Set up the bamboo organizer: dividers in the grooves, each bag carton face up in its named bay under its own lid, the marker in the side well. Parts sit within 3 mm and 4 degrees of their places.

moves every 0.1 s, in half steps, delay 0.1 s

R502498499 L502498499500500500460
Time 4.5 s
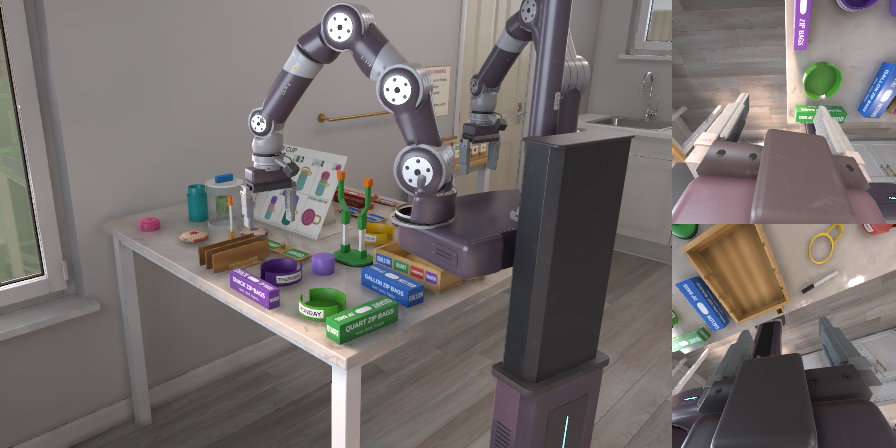C518 R603595653500600499585500553094e623491606 L467607571500600500585500553094e512500554

L500506504500500500460
L495518513500498500470
L487536528500494500500
R502500499 L478556543500492500500
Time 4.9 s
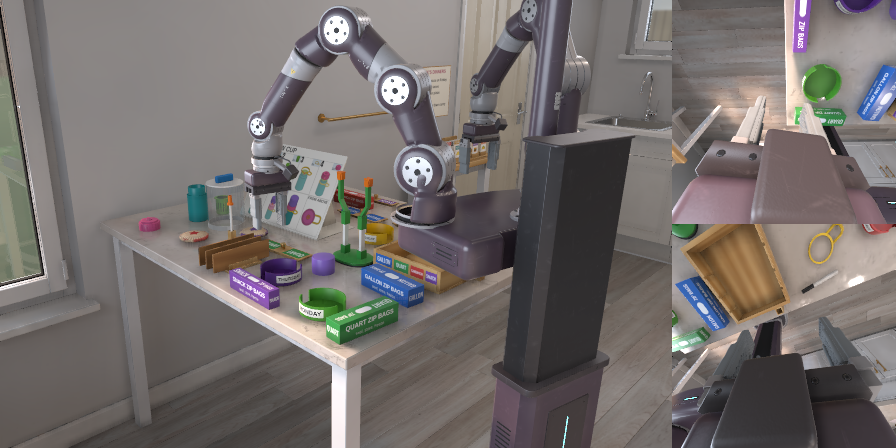C518 R603595653500600499585500553094e623491606 L466610573500600500584500554050e510501555

L474572557500492500500
L470580563501490502500
L470582563501490502500
L470582563503490501500
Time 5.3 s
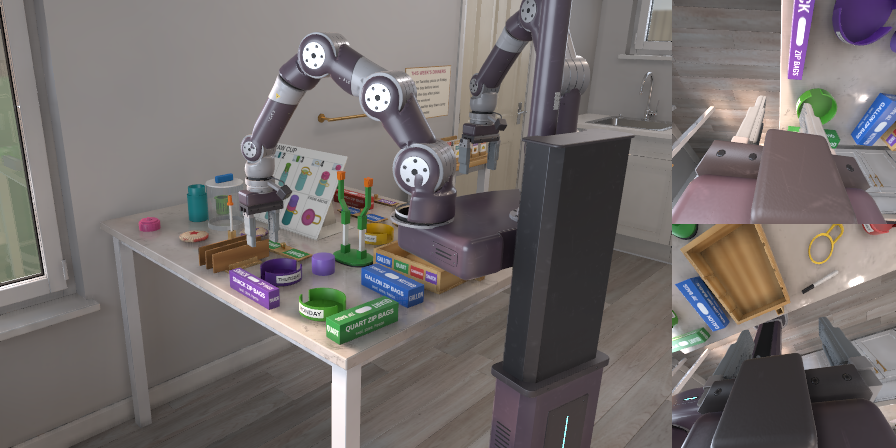C518 R603595653500600499585500553094e623491606 L459626586500600499580500560050e500513565

L470580563503490501500
L471576560501490502500
L475568554501492502500
L480554543501494502500
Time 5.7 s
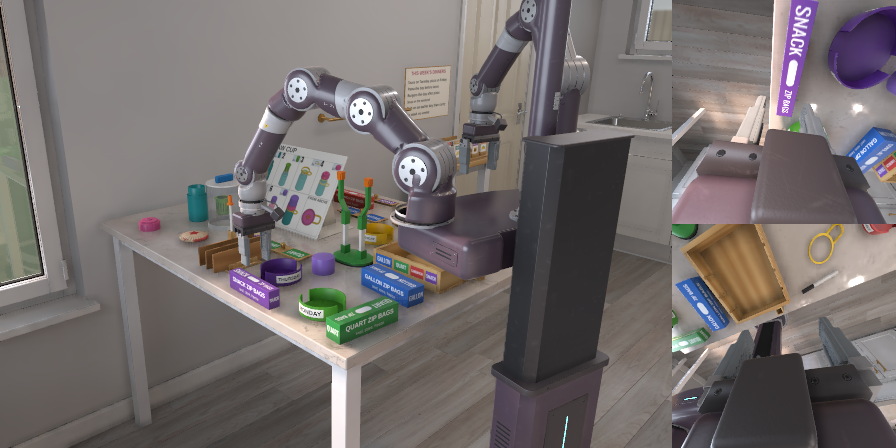C518 R603595653500600499585500553094e623490606 L452644599501600499575500566050e491531575

L488534530504496503500
L494520516
L499508507501498502500
hold
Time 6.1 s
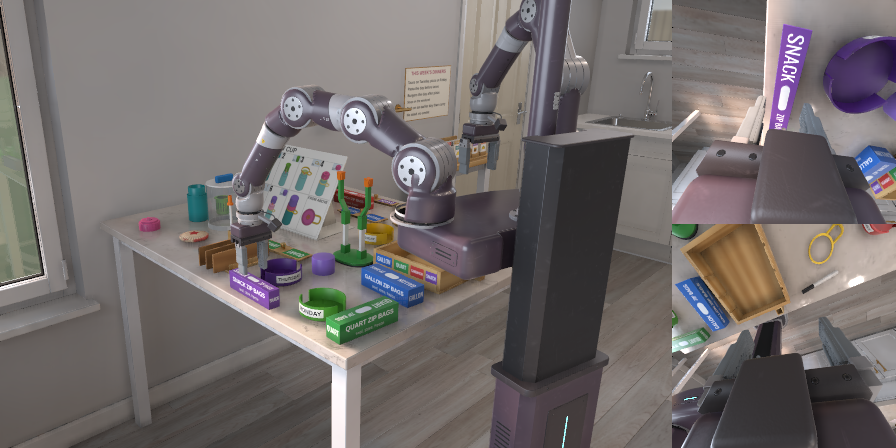C518 R603595653500600499585500553094e623490606 L450651604500600500574500568050e489542579

hold
hold
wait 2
L503496496
hold
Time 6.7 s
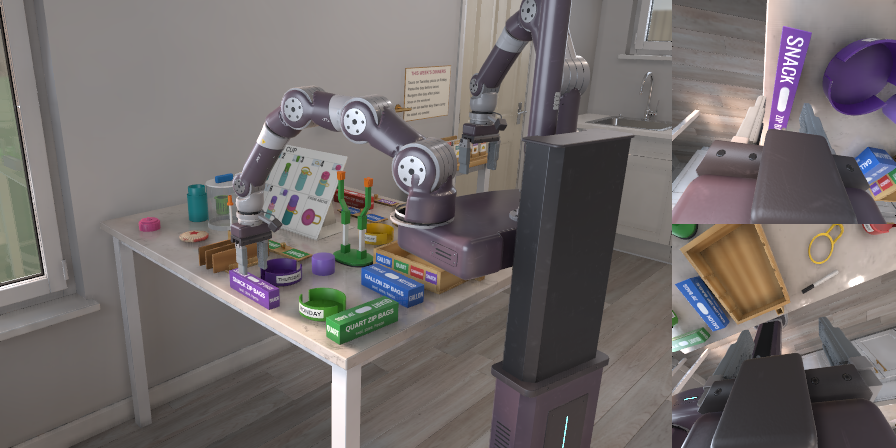C518 R603595653500600499585500553094e623491606 L450651605500600500573500568050e489542580

hold
hold
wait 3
L502508499
L500520500
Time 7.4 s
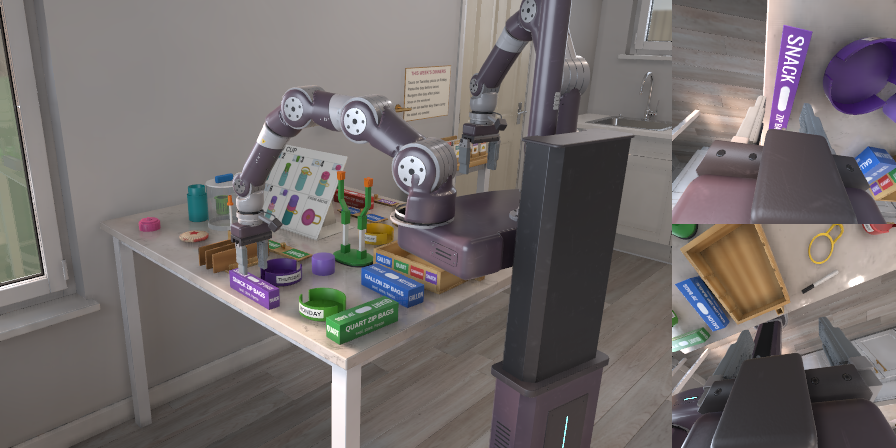C518 R603595653500600499585500553094e623490606 L450652604500600500573500568050e489542580

L500528500
L500530500
L502524499503500501500
L504512498
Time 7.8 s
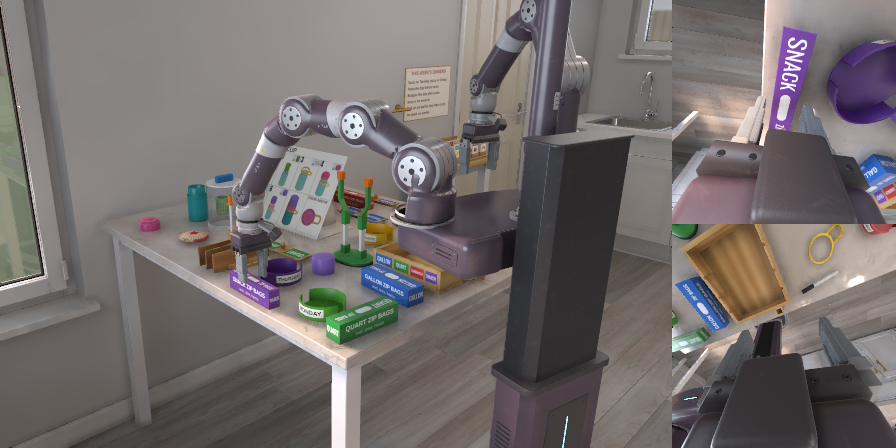C518 R603595653500600499585500553094e623491606 L449658605500600500573500568050e488548580

hold
hold
L502498499500500500480
hold
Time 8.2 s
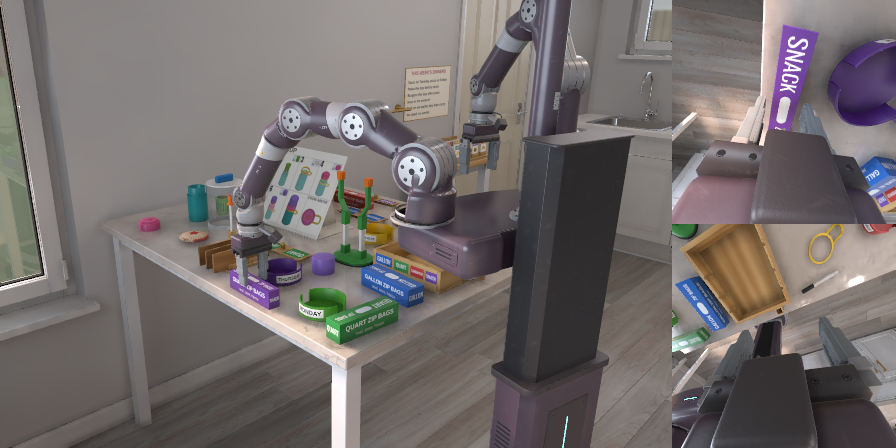C518 R603595653500600499585500553094e623490606 L450659605500600501573500568043e487548580

hold
hold
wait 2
L501484497
L502466499
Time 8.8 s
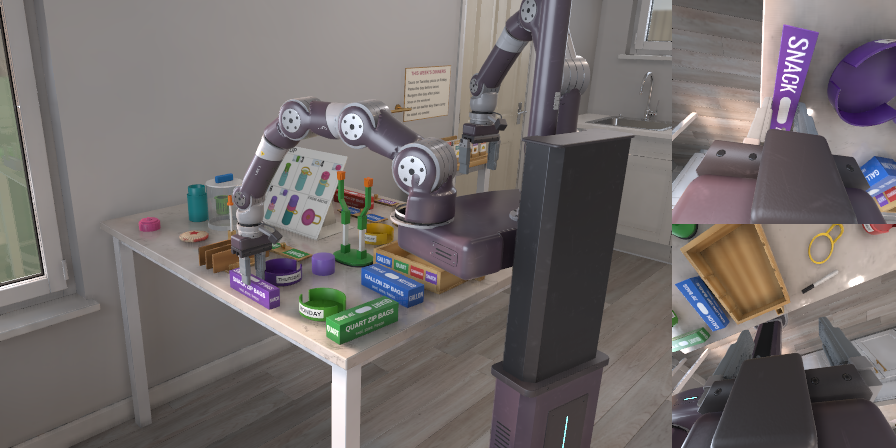C518 R603595653500600499585500553094e623491606 L450658605500600501573499568033e487548580

L502442499
L509420500500498500500
L534416502500490500500
L560424505497482499500
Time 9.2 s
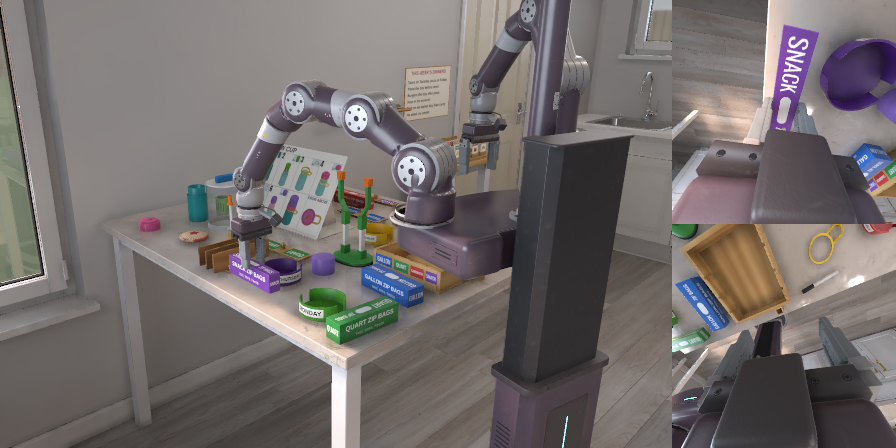C518 R603595653501600499585500553094e623490606 L452643605499600501571500570033e492534579

L584446509497476499500
L600466510499470498500
L604476508499468498500
L605480508499468498500
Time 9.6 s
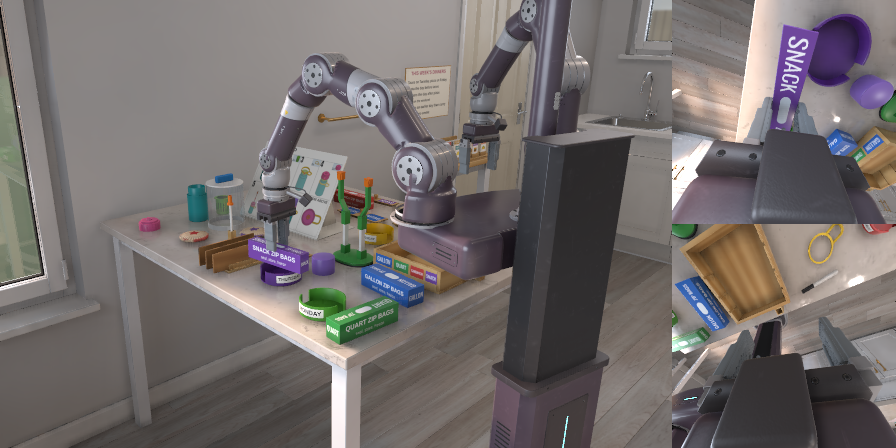C518 R603595653501600499585500553094e623491606 L469635607499600500558500582033e501524580

L605480508499468498500
L606480509499468498500
L606480509499468498500
L605482508499468498500
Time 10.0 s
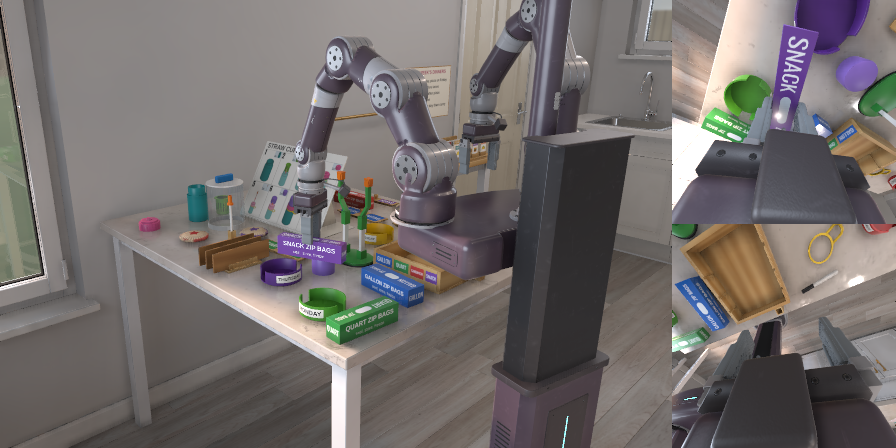C518 R603595653501600499585500553094e623491606 L491631609499600499537501593033e513515582

L602482509502468499500
L601482508501468497500
L599482508499470498500
L589484506499474498500
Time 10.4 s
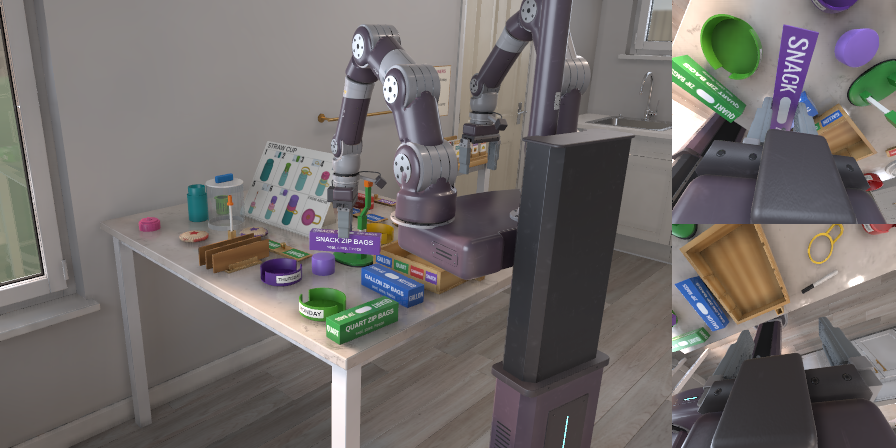C518 R603595653501600499585500553094e623491606 L512627612499600500514501599033e527510583

L573486505499478498500
L555490503501482497500
L534494502501488497500
L520496500
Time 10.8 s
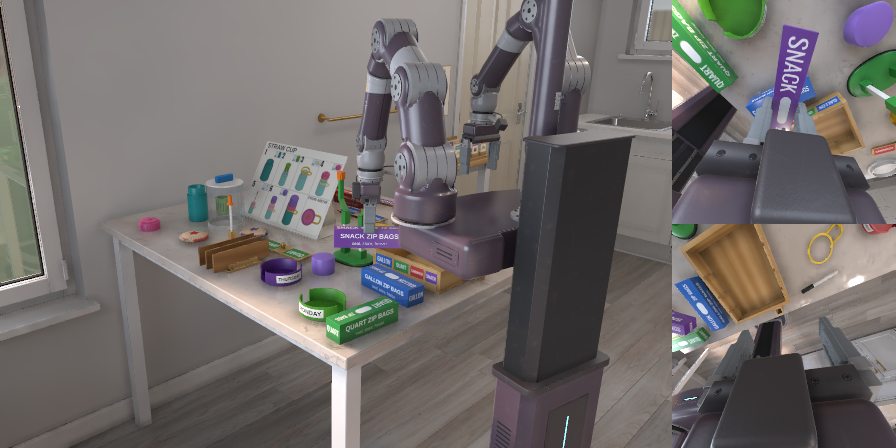C518 R603595653500600499585500553094e623491606 L526625614500600500499500600033e536507583

L508496498500498500500
hold
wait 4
L500500496
hold
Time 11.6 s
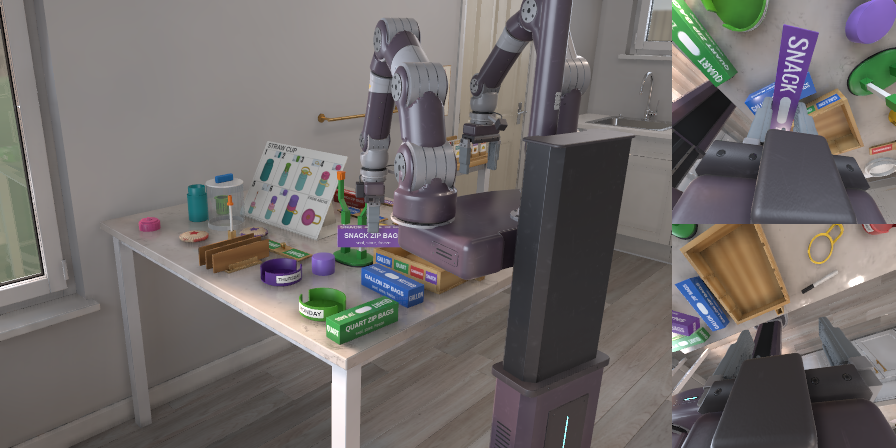C518 R603595653500600499585500553094e623491606 L528625614500600499497501600033e538506583

hold
hold
B496499499
B486498498
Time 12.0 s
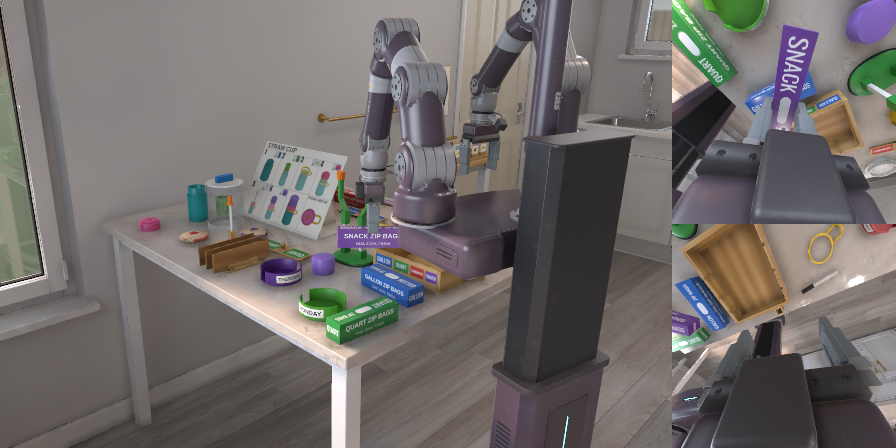C518 R603596653501600499585500553094e623491606 L528625614500600499497501600033e538506583

B472496496
B458494494
B448492492
B443492491
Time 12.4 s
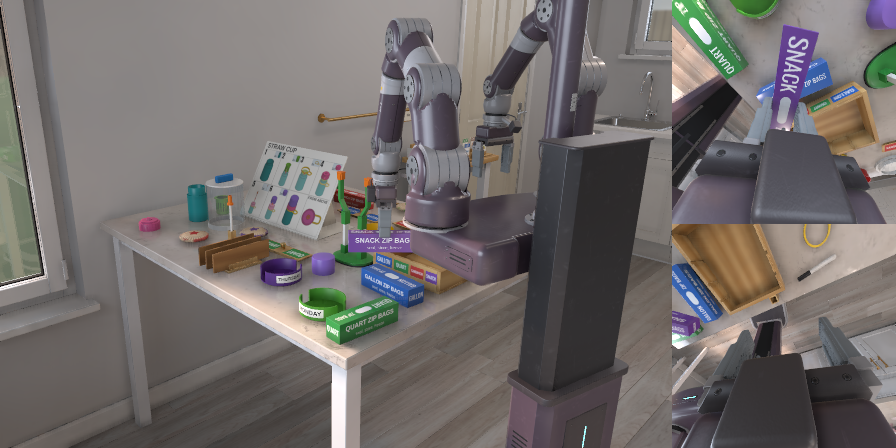C518 R613596642501600499585500552094e631490597 L537625604500600499499501600033e546506575

B444492491
B449492492
B458494494
B470496496
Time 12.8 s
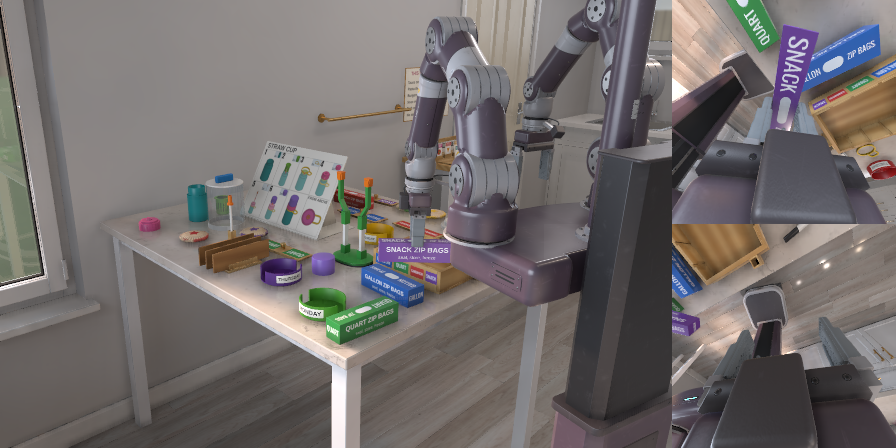C518 R632595623500600500587500550094e648491578 L555625587499600500501500600033e561506558

B485498498
B495503500
B493513502
B486525504
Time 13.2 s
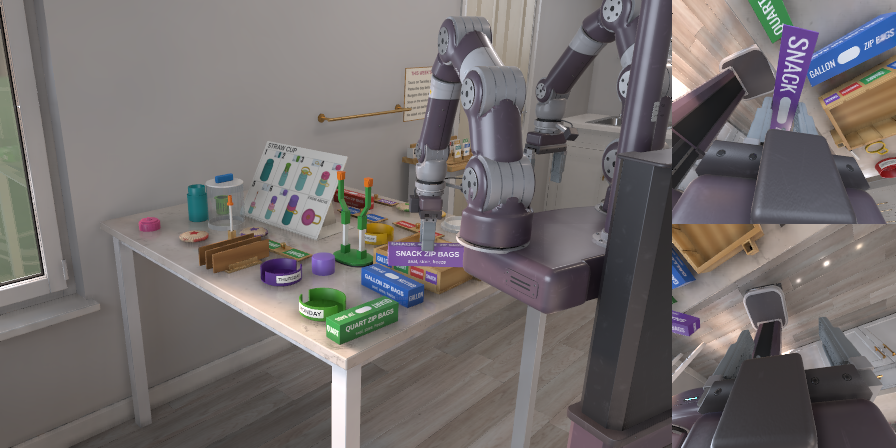C518 R634596618500600499587501549094e651491570 L557625582499600499502501600033e565506550

B479535506
B473544508
B469549509
L501498497 B467552509
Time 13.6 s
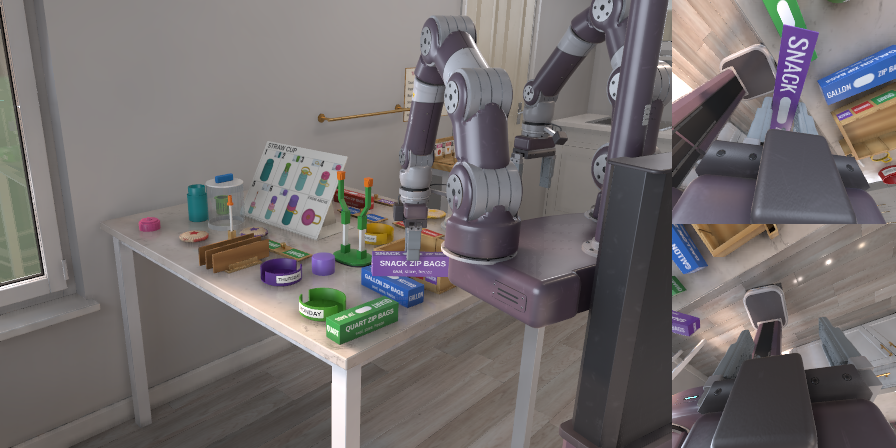C518 R621595598500600500586500551094e640490551 L545625560500600500499500600033e554506530

B467553509
B469550509
B473545508
B478537507
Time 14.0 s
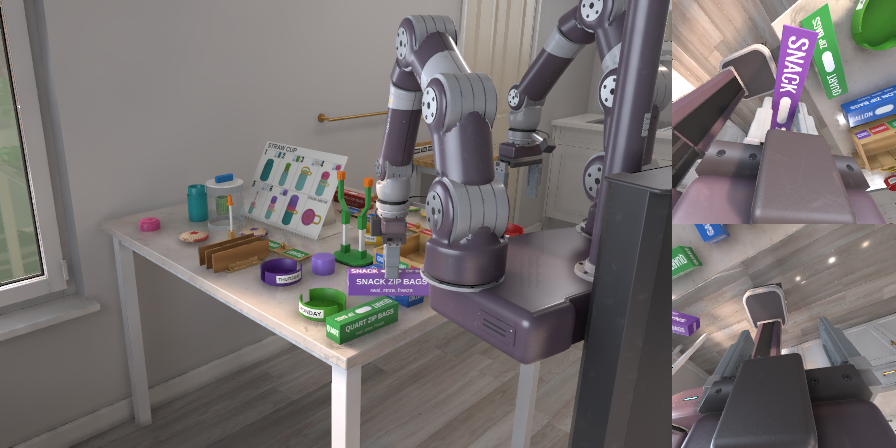C518 R608595578501600499585500553094e630491535 L533625539500600500497500600033e545506511

B483527505
B490516503
B497507501
B501507500
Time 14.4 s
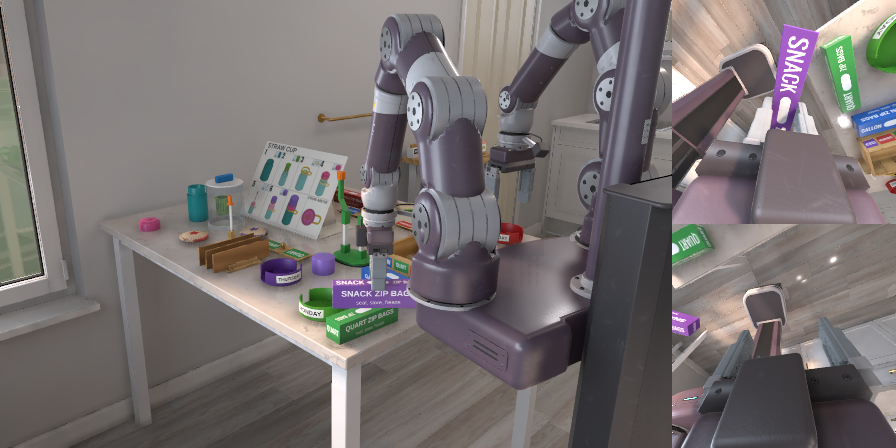C518 R601595566500600500584500555094e622491522 L527625526500600500496500600033e537506497

B503514499
B504525499
B504534499
B505542499
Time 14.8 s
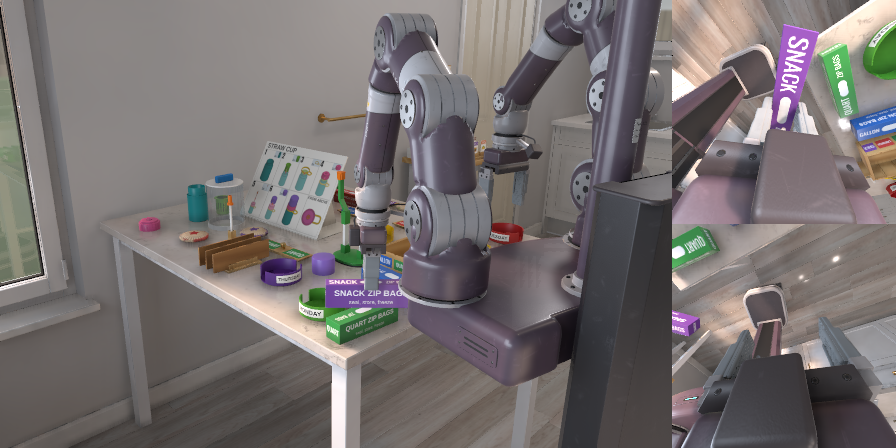C518 R594596564500600499584500554094e613491517 L519625524500600499496501600033e528506493

B506549498
B507556498
B508560498
B509565498
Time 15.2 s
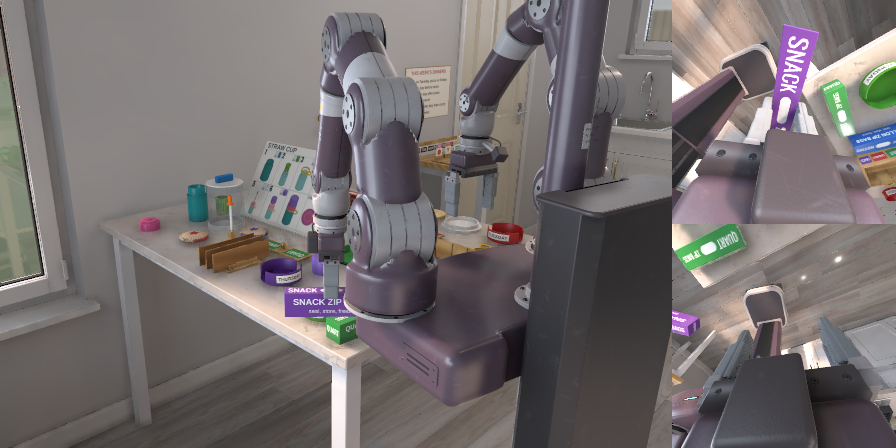C518 R576595555500600499584500554094e598491510 L500625515500600499496501600033e513506486

B509566498
B509570498
B509568498
B509568498
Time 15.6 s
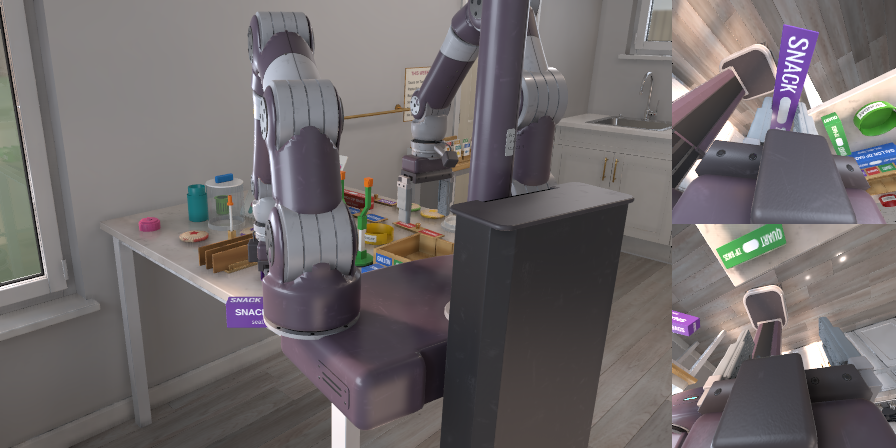C518 R549595543500600499585500553094e572491498 L473625503500600499497501600033e487506474

B508564498
B508561498
B508556498
B507550498
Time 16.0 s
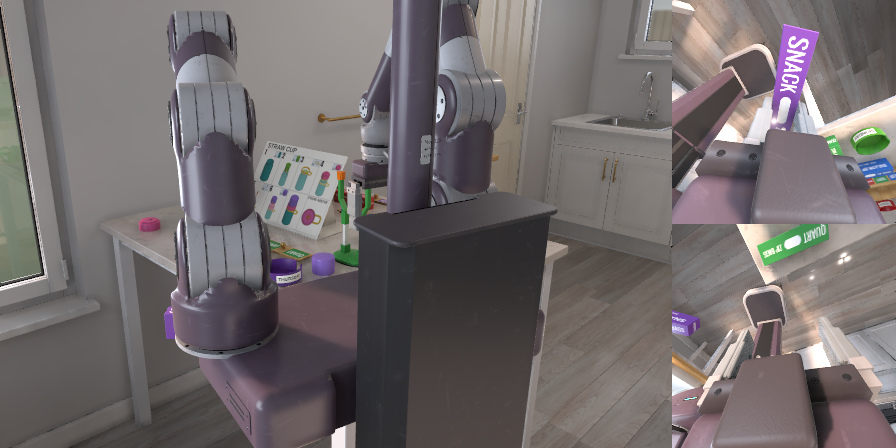C518 R524595531501600499585500553094e547491486 L448625492500600500498500600033e461506463

B505542499
B504536499
B503526499
B502517499
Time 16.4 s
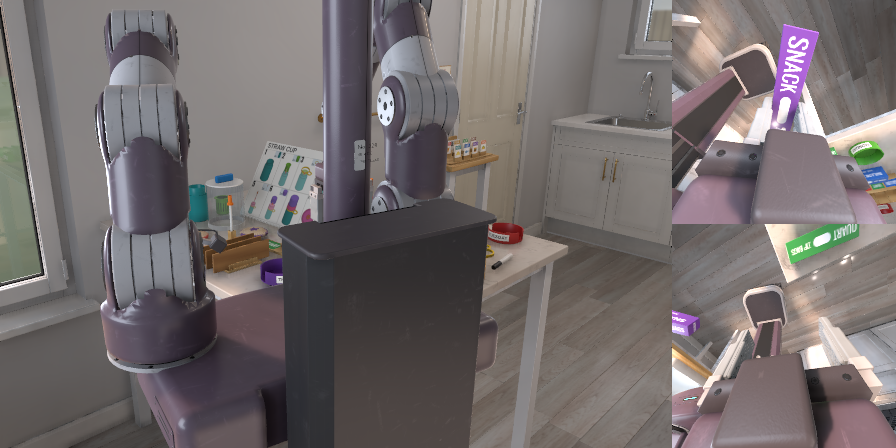C518 R508595523501600499585500552094e529491478 L432625485500600500498500600033e444506455

B502508500
B504503499
B510505495
B519509491
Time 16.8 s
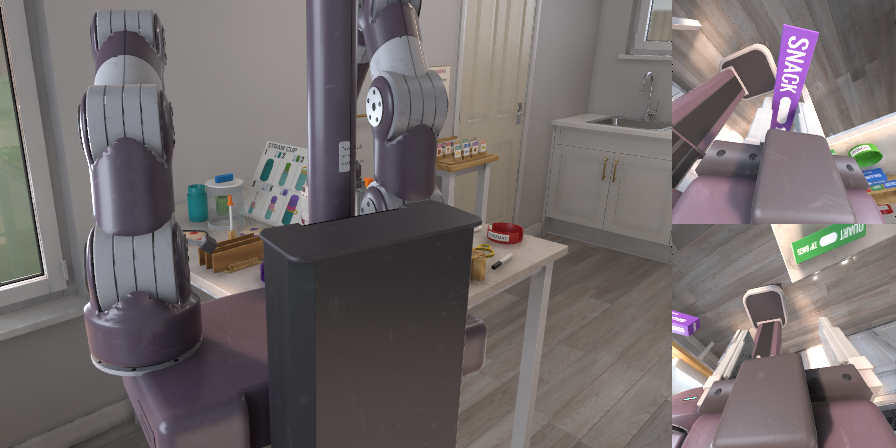C518 R506595523500600499586500552094e524491477 L429625485499600500499500600033e438506455

B528514487
B536518483
B542522480
B548524477
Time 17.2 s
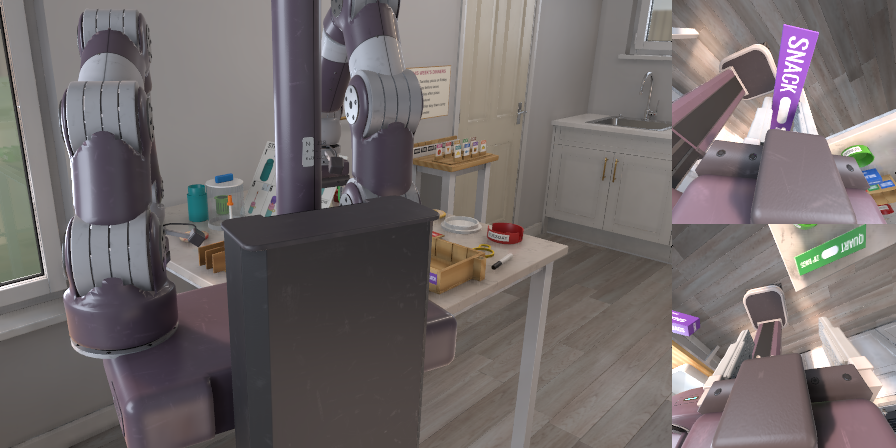C518 R497595530500600499588500548094e516491482 L420625495500600500503500600033e430506463

B554526474
B558528473
B561529471
B562530471
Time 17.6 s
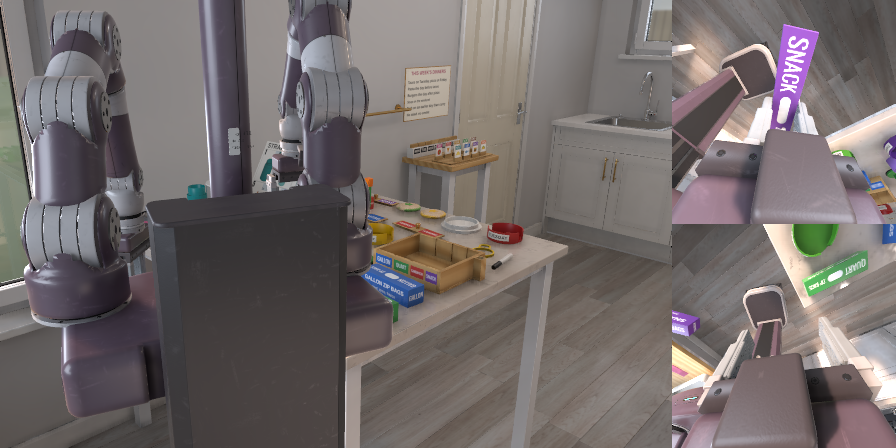C518 R482595547500600499592500540094e495491499 L402625519500600500512500599033e407506488

B562530471
B561530471
B557528472
B554526474
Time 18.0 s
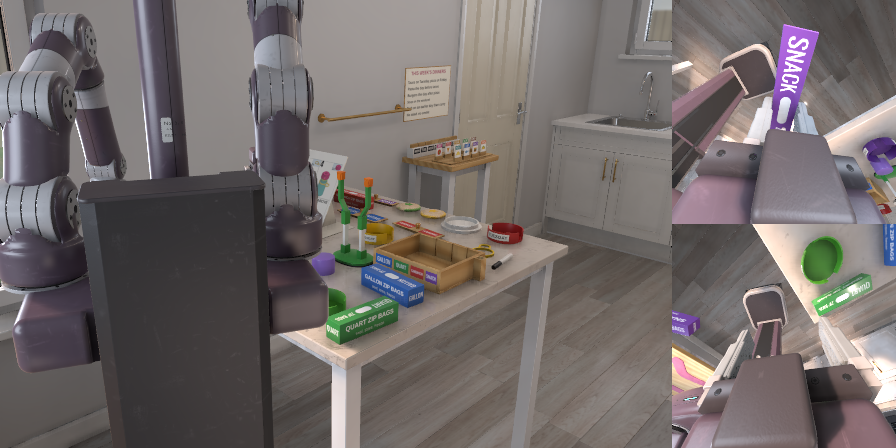C518 R470596563500600499594500533094e481491511 L388625541500600499519501598033e393506506

B550524476
B544522479
B537519483
B530515486
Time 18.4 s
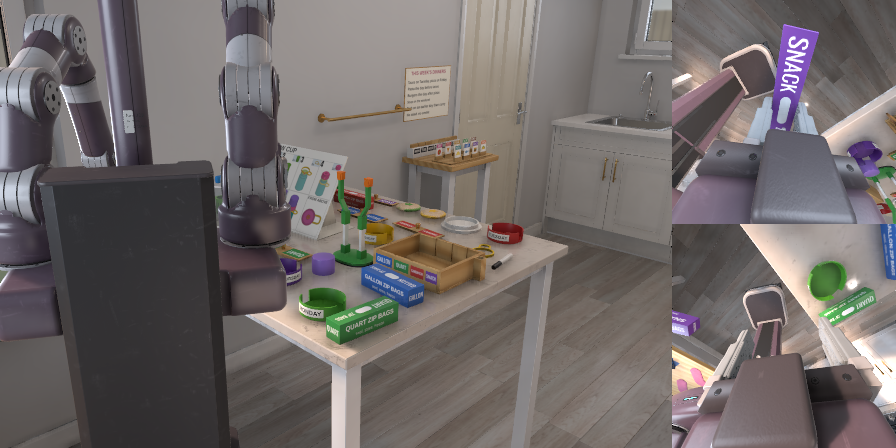C518 R461595577500600499596500527094e468490525 L377625561500600499526501597033e379506527

B521510490
B512506494
B505502497
B507500497
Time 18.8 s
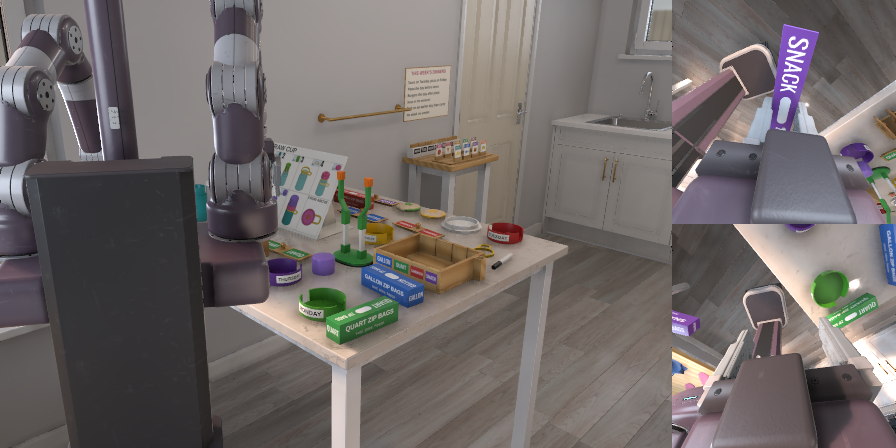C518 R457595583500600499597500524094e462490532 L373625569500600499529501596033e374506536

B516498494
B527497489
B537497485
B546496482
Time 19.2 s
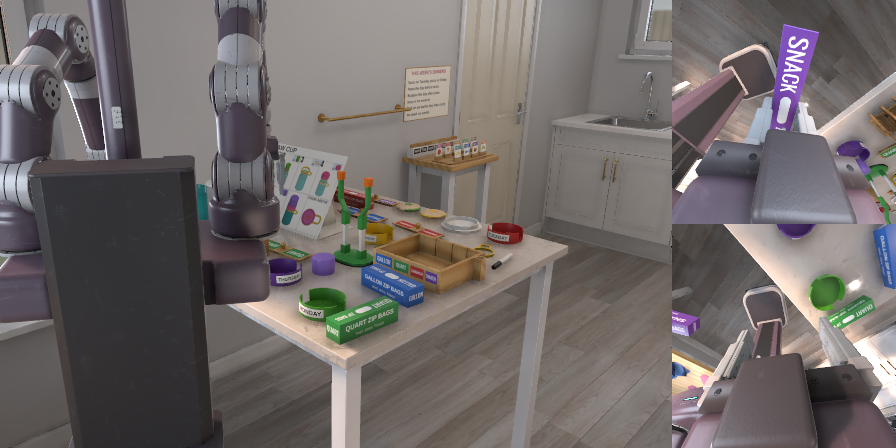C518 R459595588500600500598500522094e462491538 L375625577500600500531500595033e374506544

B552495479
B556494477
B561494475
B562493475
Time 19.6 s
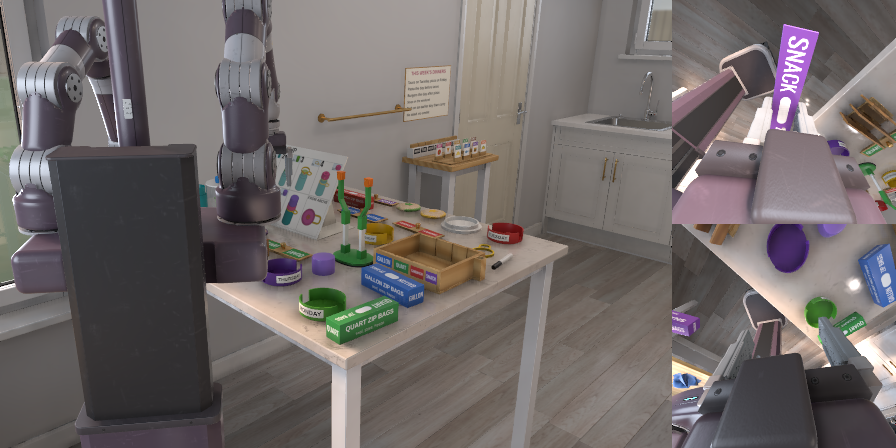C518 R463595613500600499599500514094e462491563 L378625608500600500538500593033e375506576

B562493474
B559494475
B556494477
B551495479
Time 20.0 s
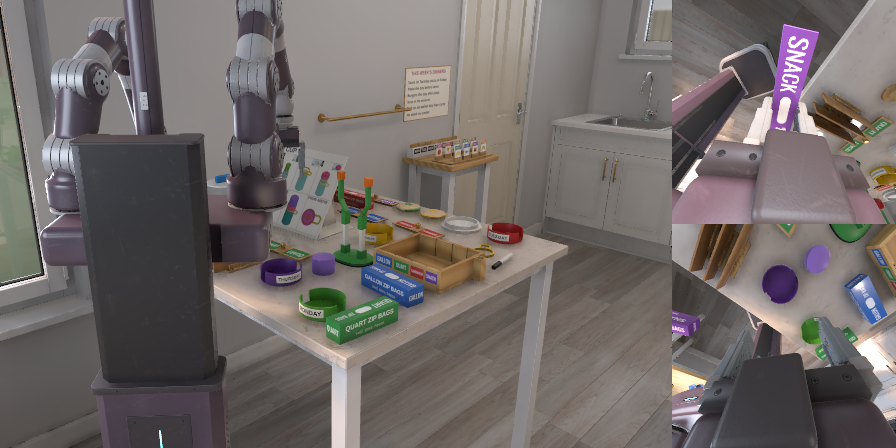C518 R469596636500600499600500507094e465491586 L384625638500600499545501589033e379506605

B544496482
B535497486
B526497490
B517498493
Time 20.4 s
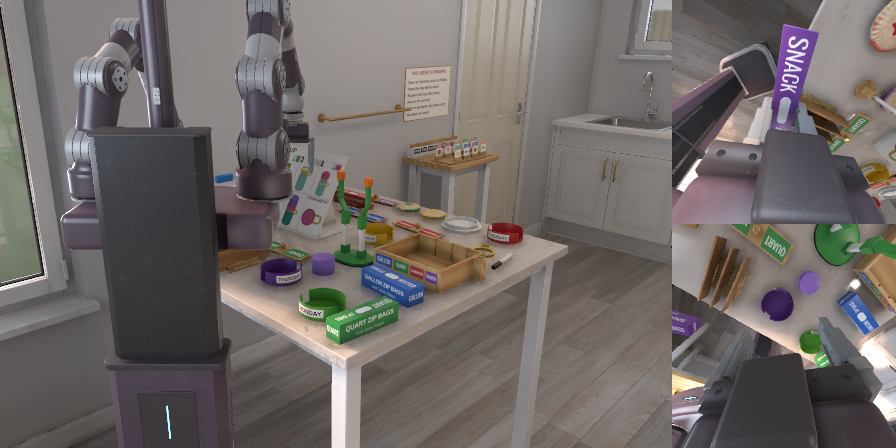C518 R474596650500600499600500502094e467490599 L389625655500600499549501587033e382506623

hold
hold
hold
hold
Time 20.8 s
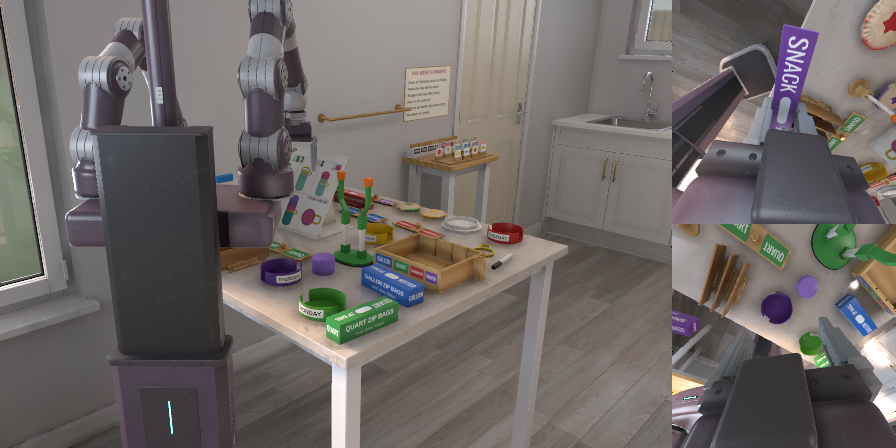C518 R475595650500600499600500502094e467490600 L390625656500600500549500587033e382506625

hold
hold
hold
hold
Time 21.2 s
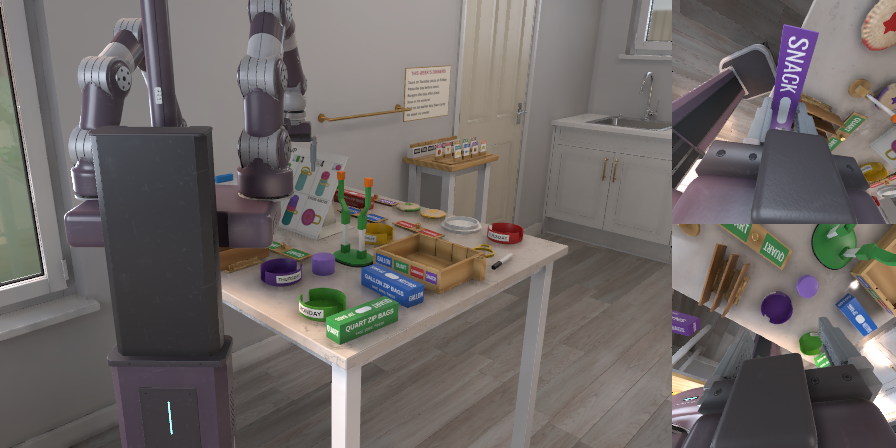C518 R475596651500600499600500502094e468491601 L390625657500600499549501587033e382506625

hold
R490510498500506500460 L487498495
R479526501500512500460 L471498496
R461548505500520500460 L447498496
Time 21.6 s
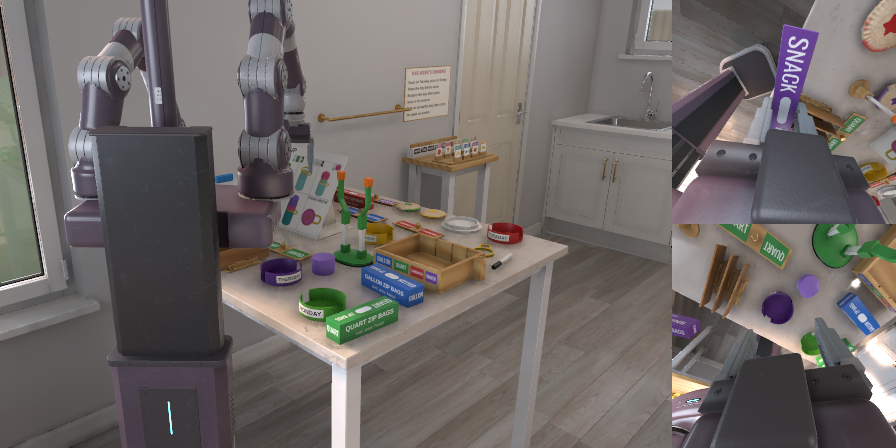C518 R473598651500600499600500497054e467491603 L387625656500600500549500587033e381506625

R445566506500528500472 L428498492
R436576506502534499500 L418498490
R431582504503538501500 L418498490
R431584504503538501500 L430498493
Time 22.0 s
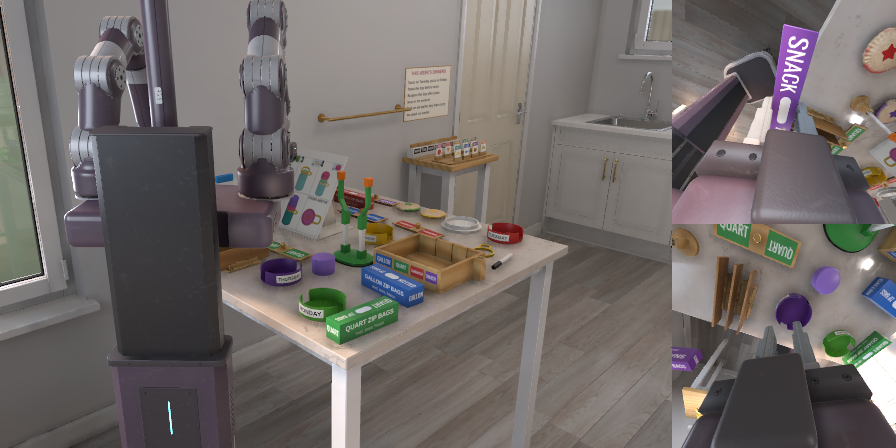C518 R460614653501600499596499474026e462498616 L371625654500600500549500587033e371505624

R434584505503538501500 L448498494
R432584506501538502500 L469498495
R434582505502538504500 L485498496
R436580506504536503500 L494498496
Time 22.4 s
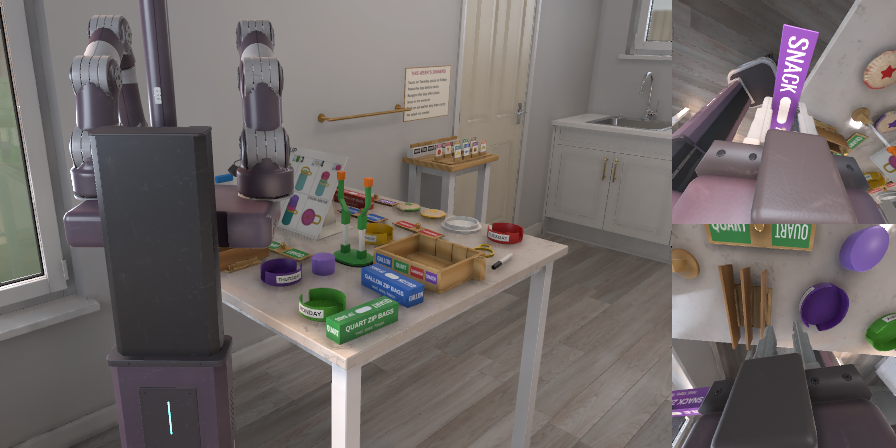C518 R447630654501600499587498451026e455507627 L363625654500600500549500587033e367505624

R440574504503534501500
R451560503501528502500
R463544502502520504500
R476528500504514503500
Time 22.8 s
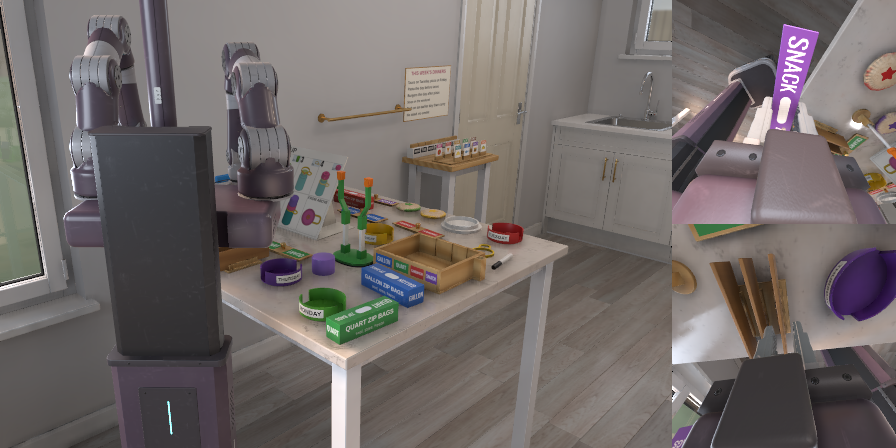C518 R435647655501600499572499431026e442522637 L362625653499600500549501587033e366505624

R489514501
R496504500500502500500
R499500498
hold
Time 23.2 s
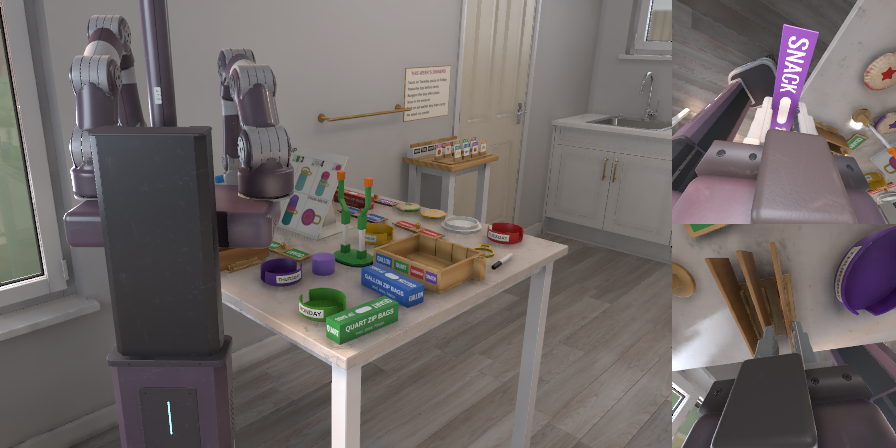C518 R433649655501600500570499429026e441524638 L363625653499600500549501587033e366505624

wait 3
R503498496
R503496496 L502498499
hold
R501498497
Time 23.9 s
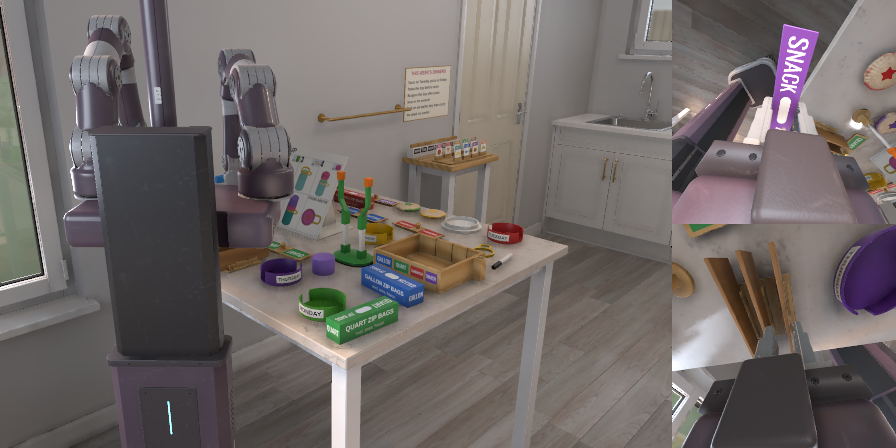C518 R433648655501600500570499429026e441524638 L363625654500600500549501587033e366505624

hold
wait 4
R505512497501500502500
R508526498
R508536498
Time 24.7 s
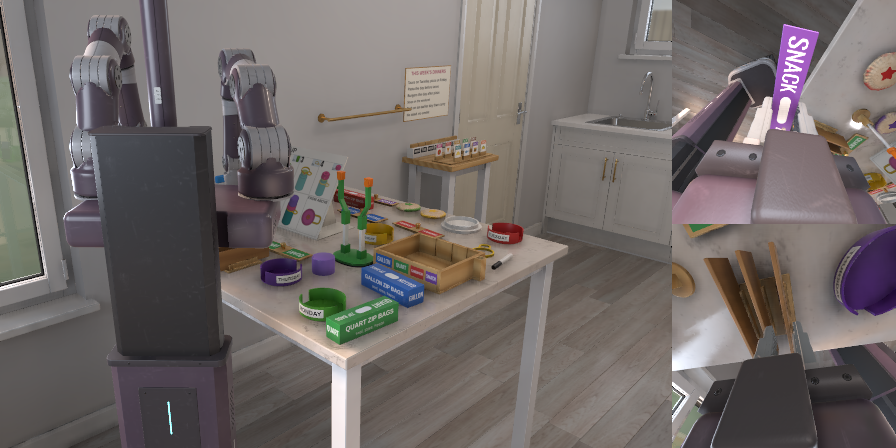C518 R433649655500600500570500429026e441525638 L363625654500600500549501587033e366505624

R505538497
R503530496
R501516497
hold
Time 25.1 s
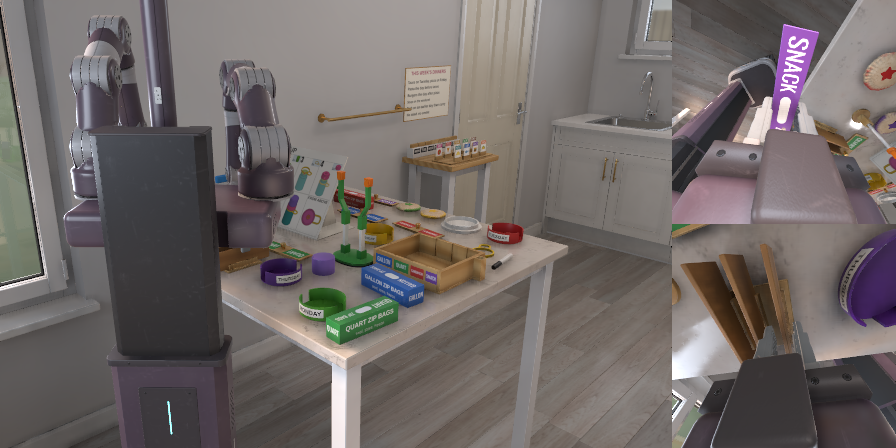C518 R435658655500600500570500429026e440532642 L363625654499600500549501587033e366505624

R501500497
R501500497501500502474
hold
R502498499
